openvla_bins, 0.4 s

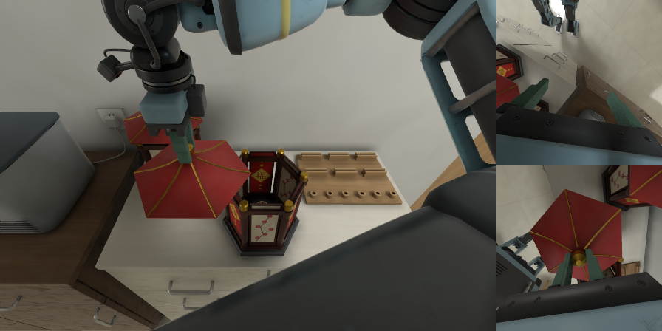R -108 -28 383, -1 69 72, 0 -72 69, 25. L -300 109 183, 0 70 71, -92 28 -27, 110. Base. Head -23 46. Camera 579, 0 -70 -72

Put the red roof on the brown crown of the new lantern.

199 107 131 128 128 128 38 128 128 128 128 128 128 255 128 128 128 128 128
